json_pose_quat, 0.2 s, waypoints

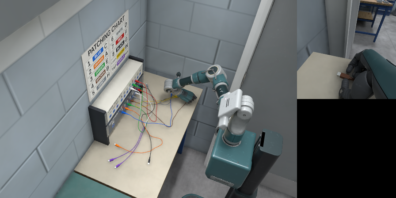R 348 -570 -1, -12 -52 -84, -99 10 8, 6, tips 17 32 107, 18 62 108, 6 44 74, -10 40 66, -22 39 59. Base. Camera 146 774 1345, 25 -65 -72, -92 -39 4
{"arm": {"position": [0.348, -0.570, -0.001], "rotation": [0.232, 0.652, -0.705, 0.157], "gripper": 0.006, "thumb": [0.017, 0.032, 0.107], "index": [0.018, 0.062, 0.108], "middle": [0.006, 0.044, 0.074], "ring": [-0.010, 0.040, 0.066], "little": [-0.022, 0.039, 0.059]}, "base": [0.000, 0.000, 0.000]}

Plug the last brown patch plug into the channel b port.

{"arm": {"position": [0.348, -0.570, -0.005], "rotation": [0.232, 0.651, -0.705, 0.157], "gripper": 0.007, "middle": [0.006, 0.044, 0.073], "ring": [-0.010, 0.040, 0.065]}}
